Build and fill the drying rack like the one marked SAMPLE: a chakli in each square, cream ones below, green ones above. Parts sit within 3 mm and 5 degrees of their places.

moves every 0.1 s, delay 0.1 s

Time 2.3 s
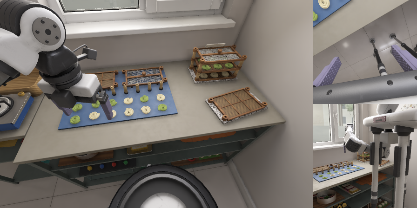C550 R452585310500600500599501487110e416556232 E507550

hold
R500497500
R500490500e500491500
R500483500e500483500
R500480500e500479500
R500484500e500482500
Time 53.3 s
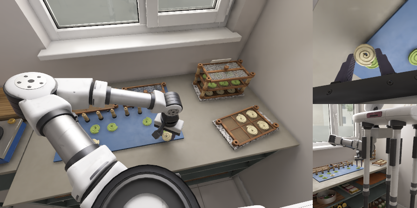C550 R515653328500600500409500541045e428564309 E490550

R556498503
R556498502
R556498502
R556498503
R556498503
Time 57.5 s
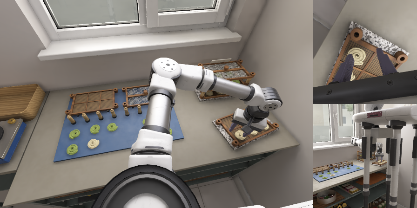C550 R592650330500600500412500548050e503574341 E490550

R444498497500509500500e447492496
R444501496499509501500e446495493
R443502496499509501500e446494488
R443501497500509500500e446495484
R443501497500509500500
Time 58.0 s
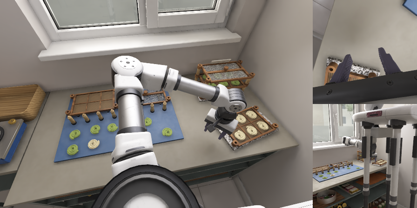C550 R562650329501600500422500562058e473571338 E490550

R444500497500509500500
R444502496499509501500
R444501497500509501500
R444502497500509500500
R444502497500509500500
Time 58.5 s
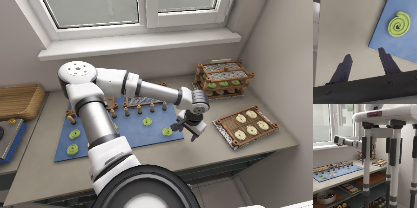C550 R532651327500600500433500574058e444568324 E490550

R444501497500509501500
R445501497500509501500
R444501497500509500500
R444501497500509500500
R444501497500509500500
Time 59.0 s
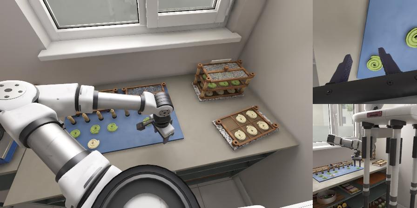C550 R505652326500600501445500584058e420563297 E490550

R444501497500509500500
R444501497500509500500
R444501497500510501500e489496449
R444502497500510501500
R444502498500509500500
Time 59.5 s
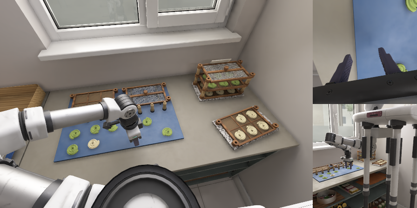C550 R471652325501600501462500592058e410558267 E490550

R444501497500509500500
R444501497500509501500
R445502497500509501500
R447505497500509500500
R452508498500509500500
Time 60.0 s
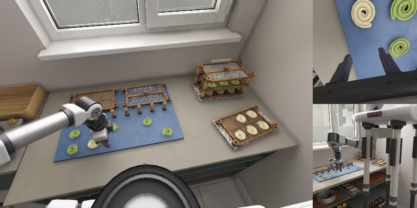C550 R441653324500600500478500597058e408557247 E490550

R465510498500508500500
R479511499500506501500
R490507500500503501500
hold
R500500500
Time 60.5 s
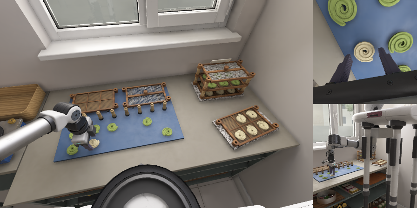C550 R425657323500600500490500599058e408561241 E490550

hold
R500501500
R500504500
R501507500
R501508500
R500507500
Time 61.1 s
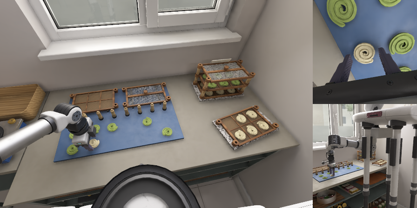C550 R425659323500600500490500599058e408562242 E490550

R500505500
R500502500
hold
R500499500500500500484
hold
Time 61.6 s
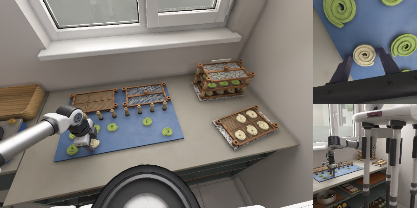C550 R425661323500600500490500599058e407563242 E490550

R500500500
hold
hold
hold
hold
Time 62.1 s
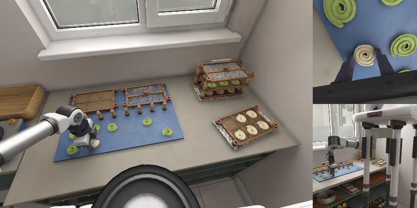C550 R425661323500600500490500599044e407563242 E490550

hold
R501492500
R504484501500501500500
R513485502500502500500
R525491504500503500500
R539495506500503500500
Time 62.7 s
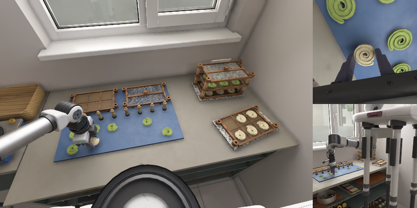C550 R427656323500600500491500600044e408560242 E490550

R549496508500504500500
R553497509500505500500
R554498509500505500500
R554498508500505499500e502507538
R554498508500505499500
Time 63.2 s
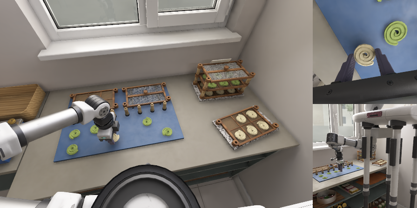C550 R453654327500600500499500600044e408558257 E490550

R553498508500504500500
R553498509500504500500
R553499509500505500500
R553499508500505500500
R553498508500505499500
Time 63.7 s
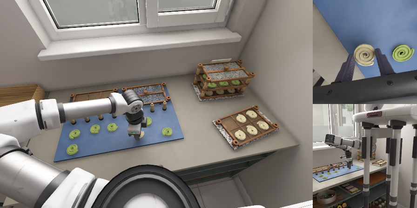C550 R481653331500600500507500600044e413561281 E490550

R553498509500505499500
R553498509500504500500
R554498509500504500500
R554498508500505500500
R553498508500505500500
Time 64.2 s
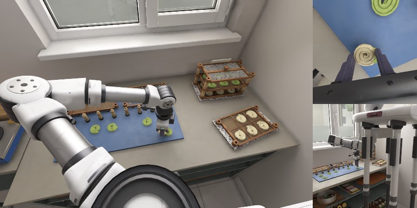C550 R510652335500600500516500599044e428565309 E490550

R553498509500505499500
R553498509500505499500
R553498509500504500500
R553498509500504500500
R553498508501505500500
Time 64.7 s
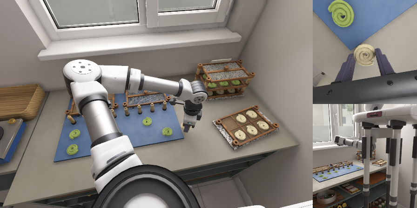C550 R539651340500600500524500597044e452568329 E490550

R553498508501505499500
R553498509500505499500
R553499509500505500500
R554499509500504500500
R553499509501504499500
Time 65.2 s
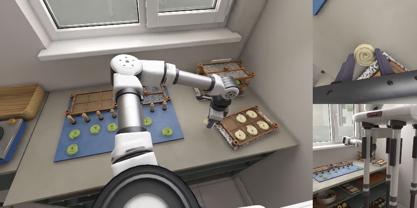C550 R568650344500600499533501594044e479571339 E490550

R550501508501505499500
R545503507501505500500
R534505506500503500500
R523505504500502499500
R511503502
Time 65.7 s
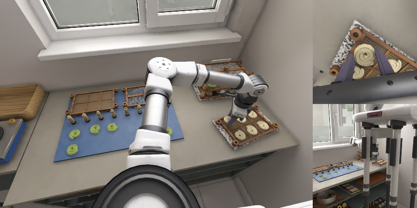C550 R592651347499600500540501592044e503575341 E490550

hold
hold
hold
R499508500
R499516500
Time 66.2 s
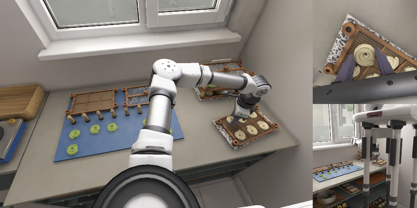C550 R595652348500600500541500591044e506576341 E490550

R499517500
R500513500
R500507500
hold
hold
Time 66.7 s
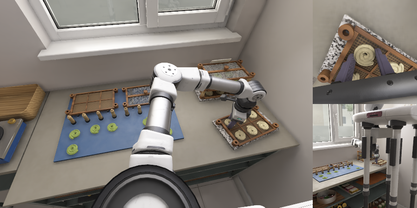C550 R595659348500600500541500591044e506579341 E490550

R500501500500500500505
hold
hold
hold
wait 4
R499490500500501501500
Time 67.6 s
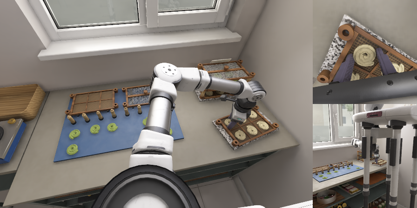C550 R595659348501600500541500591049e506580341 E490550

R496482501500502501500
R486483502501504501500
R472489502501506501500
R459492503501508501500
R450492504501510502486
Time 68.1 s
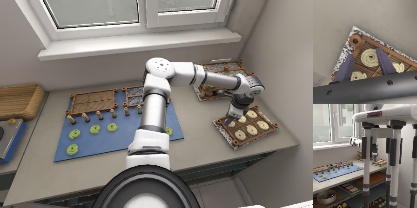C550 R589653348499600501546500589049e500575341 E490550

R445493504500511502500
R444494504500511502500e450494493
R444495505501510502500
R445496505501510502500
R444496505501511502500
